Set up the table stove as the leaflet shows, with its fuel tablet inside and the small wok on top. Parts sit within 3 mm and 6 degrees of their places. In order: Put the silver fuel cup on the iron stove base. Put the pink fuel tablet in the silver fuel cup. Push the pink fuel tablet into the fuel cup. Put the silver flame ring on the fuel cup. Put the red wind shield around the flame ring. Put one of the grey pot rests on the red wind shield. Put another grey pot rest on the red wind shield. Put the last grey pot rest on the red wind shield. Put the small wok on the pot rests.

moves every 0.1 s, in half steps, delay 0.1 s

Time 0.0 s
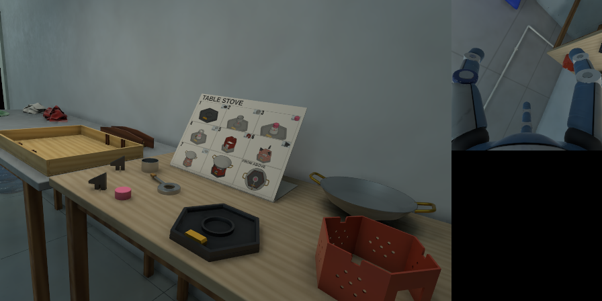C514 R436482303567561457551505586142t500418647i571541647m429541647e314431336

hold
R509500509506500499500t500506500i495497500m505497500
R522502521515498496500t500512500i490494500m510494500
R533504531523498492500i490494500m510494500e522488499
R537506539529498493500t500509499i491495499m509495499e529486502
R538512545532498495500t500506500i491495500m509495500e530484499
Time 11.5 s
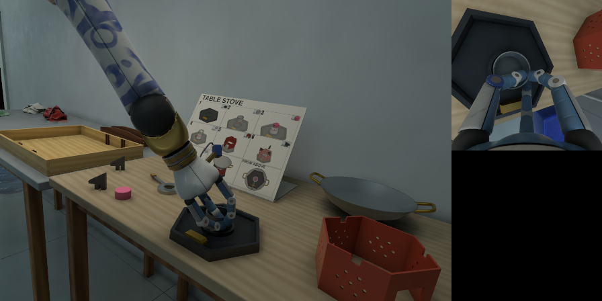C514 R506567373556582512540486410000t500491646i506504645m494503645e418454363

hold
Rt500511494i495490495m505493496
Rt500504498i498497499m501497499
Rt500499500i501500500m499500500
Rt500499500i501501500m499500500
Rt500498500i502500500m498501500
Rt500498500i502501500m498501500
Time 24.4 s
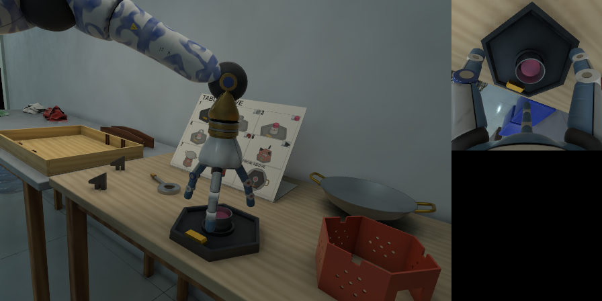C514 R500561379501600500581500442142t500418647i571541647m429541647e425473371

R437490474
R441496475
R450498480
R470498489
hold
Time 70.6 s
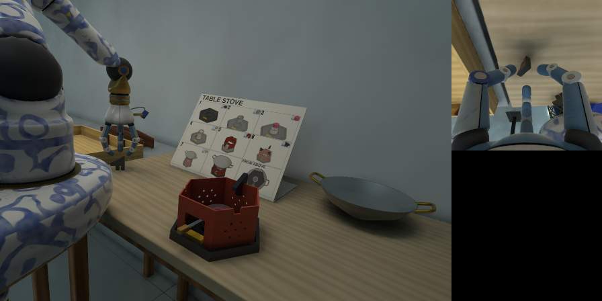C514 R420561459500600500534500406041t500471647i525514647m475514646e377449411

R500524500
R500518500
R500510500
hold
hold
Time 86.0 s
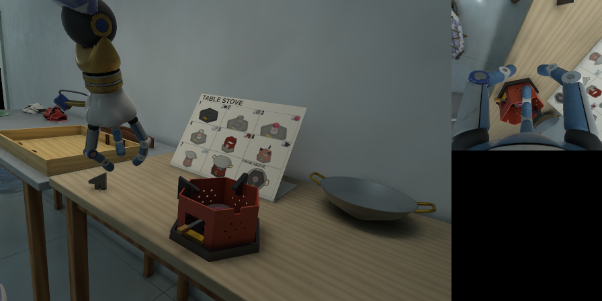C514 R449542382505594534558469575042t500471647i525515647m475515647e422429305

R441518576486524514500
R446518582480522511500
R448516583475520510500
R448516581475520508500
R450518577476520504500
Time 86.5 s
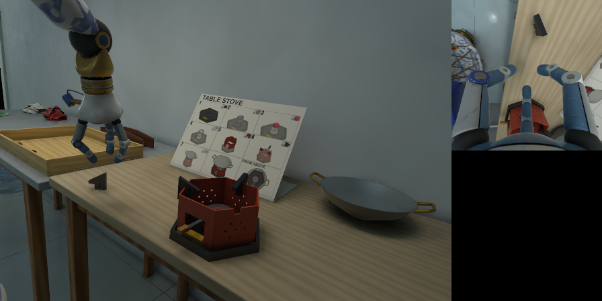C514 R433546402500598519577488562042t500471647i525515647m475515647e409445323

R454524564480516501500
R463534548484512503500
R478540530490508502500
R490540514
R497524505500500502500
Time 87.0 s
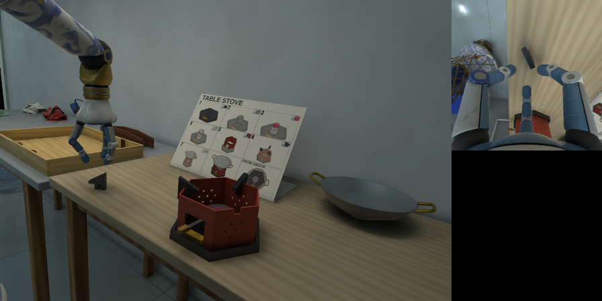C514 R422555417501600500586499552042t500471647i525515647m475515647e408468340

hold
R502500500
hold
R500502500
R502516500
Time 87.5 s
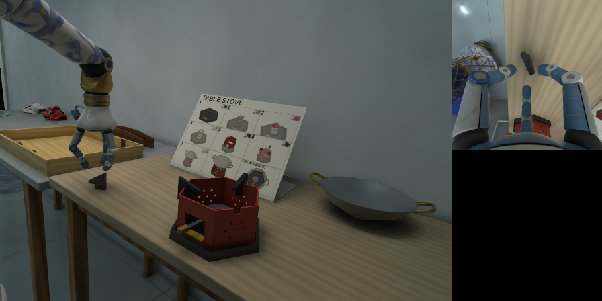C514 R421558417500600500586500552042t500471647i525515647m475515647e408470341

R502530500
R502534500
R500530500e493520505
R500526500
R500520500
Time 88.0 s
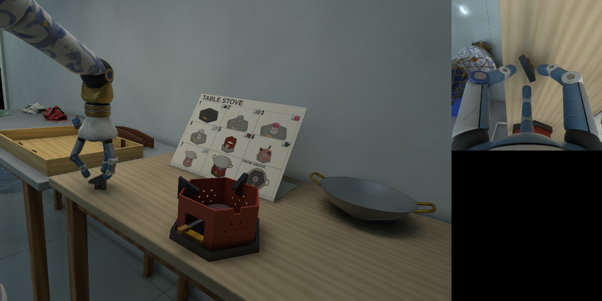C514 R422565417500600500586500551042t500471647i525515647m475515647e408474342

hold
hold
R500500500
hold
Rt500503500i498498500m502499500
Rt500505500i496497500m504498500
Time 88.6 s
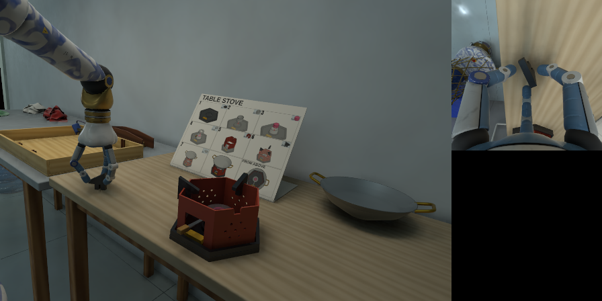C514 R422568417500600500586500552042t500471647i525515647m475515647e407476343

Rt500505500i496497500
Rt500505500i495498500m504497500
Rt500505500i495498500m504497500
Rt500505500i495498500m504497500
Rt500505500i496497500m504498500
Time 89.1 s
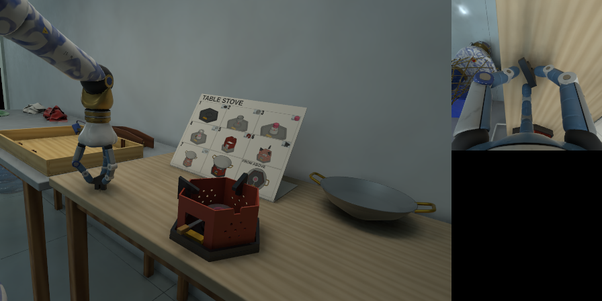C514 R422568417500600500586500552029t500478647i519511647m479512647e407475343

Rt500505500i496497500m505498500
Rt500505500i496497500m505498500
Rt500505500i495497500m505497500
Rt500500499i500500499m505497500
Rt500501499i497498498m501499499
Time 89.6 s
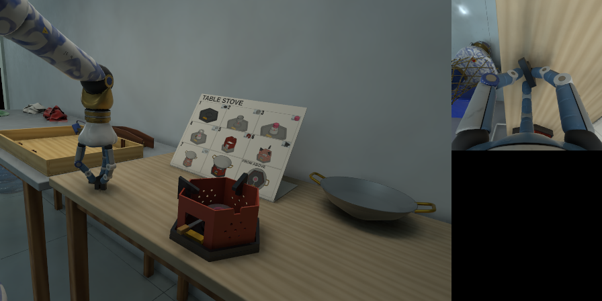C514 R422567417500600500586500552017t500485647i515509648m485509647e407475343

Rt500504498i493495496m504498497
Rt500508497i488493494m508497495
Rt500509496i486492493m510496495
hold
Ri487491493m508499497
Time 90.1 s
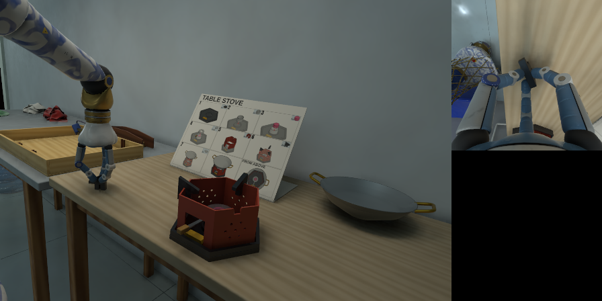C514 R422568417500600500586500552012t500488646i514509647m489505645e407476343

Ri488491494m507501498
hold
R502492500i488490494m507502498
R502464498
R507436493504502499500
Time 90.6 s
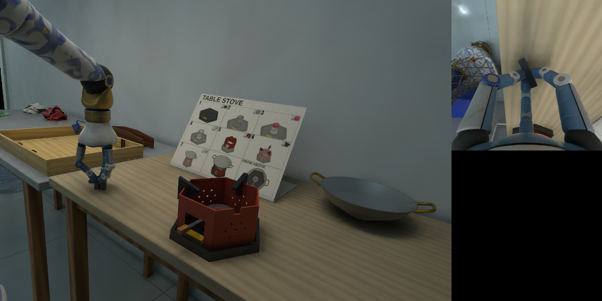C514 R422567417500600500586500552010t500489645i515509647m490504645e407475343

R530430473512510500500
R553442451520516501500t500505498i487490492m506503498
R565458439527518502500
R568472430529520502500i486492492m507497496
R563478427529522502500e520418432
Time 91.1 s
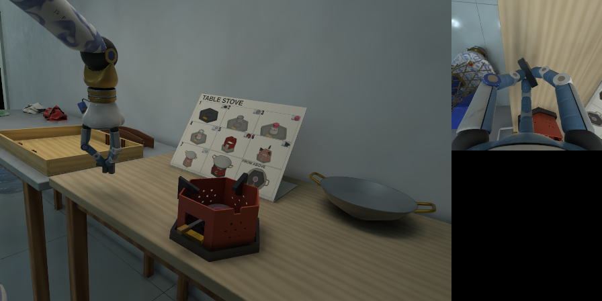C514 R432552409500599515590494542010t500489645i515508648m491505645e408454331

R561478425528522500500
R561478423528522500500t500506497i487492493m506500497
R562478421524524500500
R566478421518528499500i488491493m506502498
R569478424512530500500
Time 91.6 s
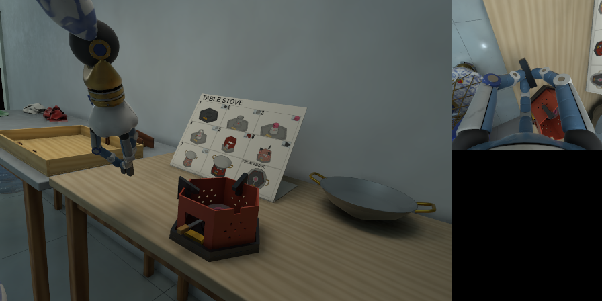C514 R449546389504591542597487519009t500489645i514510647m491502643e420432311

R574478429503532504500i489489493m507502498
R575478435495534507500
R572480446489534508500
R574480456487534508500
R574482466485534510500m507503498
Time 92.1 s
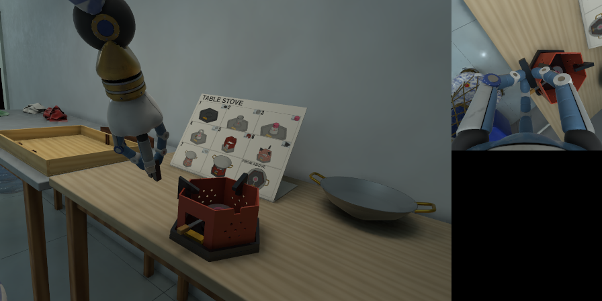C514 R469540370513590541599490489009t500489645i514509647m491502644e427425298

R575484474483532511500
R580488481482532511500e490532564
R581490489482530513500e502540577
R582490493484530513500
R584494493484528513500i489489493m506504498
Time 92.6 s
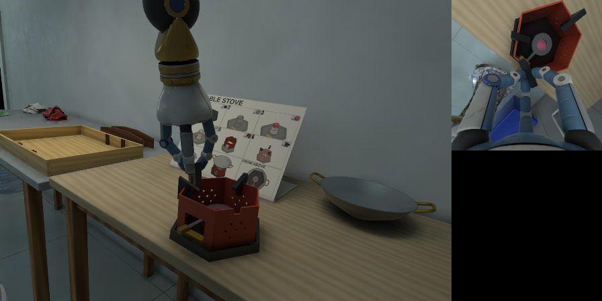C514 R490536363512597523592498460009t500489645i515509647m491502644e426431311

R575502490486524512500
R563512490487522510500
R541526493493514505500i486493493m505499498
R518538497498506502500
R506526497500502500500
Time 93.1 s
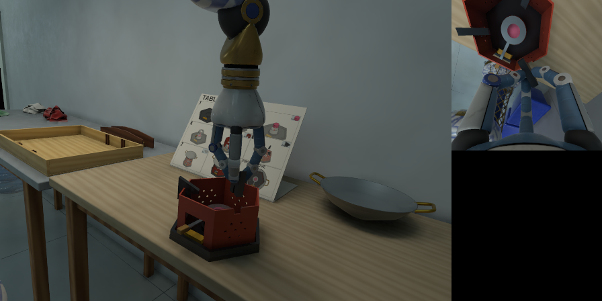C514 R508539360505600508581501442009t500489645i516508647m492503644e437443326

hold
hold
Ri488490493m506500497
R500500500500498498500
R499508504499492494500
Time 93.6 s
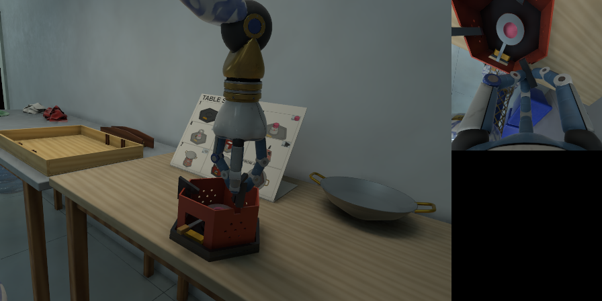C514 R509542360505600508581501441009t500490645i514510647m491502644e438444328

R499518506498486490500
R499524504499490492500
R498526500
R500524498502498500500
R502518500m506501498
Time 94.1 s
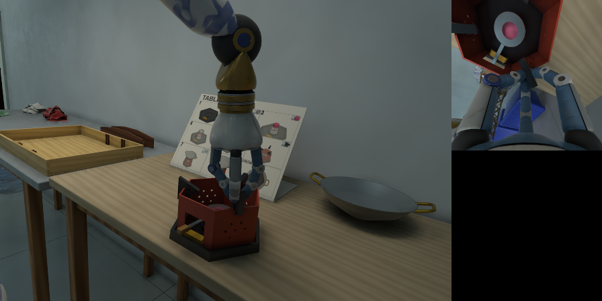C514 R509547361510599508585496447008t500490645i515509647m491502643e437445329

R500508500500500500500
hold
hold
hold
R500500500t500502499i494495497m503501499
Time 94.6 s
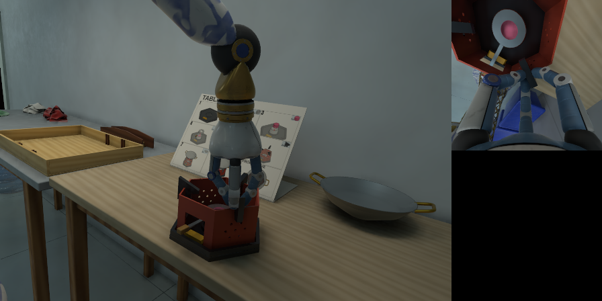C514 R509550361510599508585496448008t500490645i515509647m491502644e438446330

Rt500500501i499500500m501500500
Rt500499500i501500500m499501500
Rt500498500i501501500m498501500
Rt500498499i501501499m498502500
Rt500497500i502501499m497502500
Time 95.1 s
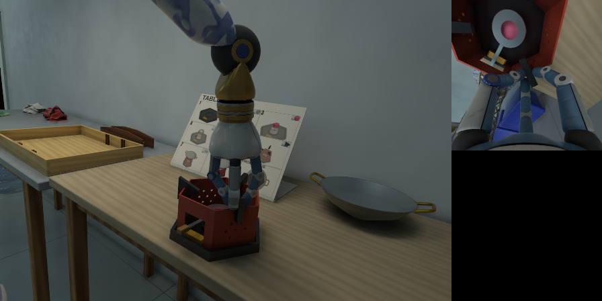C514 R509550361510599508585496448012t500488645i517510648m490502644e438446330

Rt500492500i505502499m493506501
Rt500491501i504501499m492506502
Rt500493501i502501499m493506502
Rt500496501m496504502
Rm498503501
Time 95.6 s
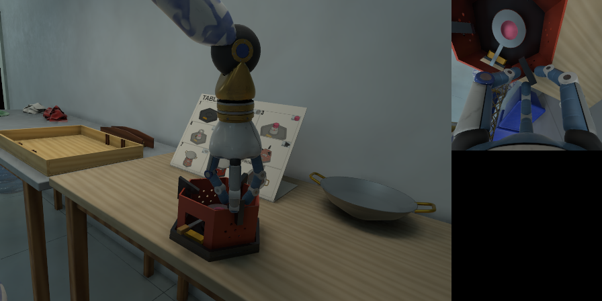C514 R509550361510599508585496448027t500479646i520512646m483508645e438446330

hold
Ri500499500
hold
Rm499500500
R498482498t500493500i505503500m494503500e489496498
R495450497i506504500m493504500
R503438504505494495500
